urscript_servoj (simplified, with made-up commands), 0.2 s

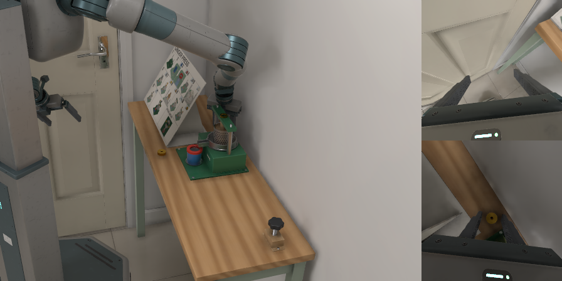R joints 61 39 -105 73 68 -44 -145, 636 -323 22, 17 4 -98, 21 -98 -1, 57. L joints -32 28 -23 114 -18 -48 -101, 317 284 -12, 58 6 -81, 47 -84 27, 128. Torso joints 930. Base. Camera -865 -1281 1059, 71 48 -52, 59 -81 5
right: servoj([1.0694, 0.6861, -1.8338, 1.2801, 1.1861, -0.7645, -2.5363])
right: rq_move(142)
left: servoj([-0.5509, 0.4873, -0.3962, 1.9932, -0.3215, -0.8415, -1.7591])
left: rq_move(0)
set_torso([0.930])
set_base([0.000, 0.000, 0.0000])

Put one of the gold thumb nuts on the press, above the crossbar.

right: servoj([1.0617, 0.6864, -1.8333, 1.2775, 1.1764, -0.7538, -2.5322])
left: servoj([-0.5514, 0.4871, -0.3961, 1.9932, -0.3224, -0.8408, -1.7587])
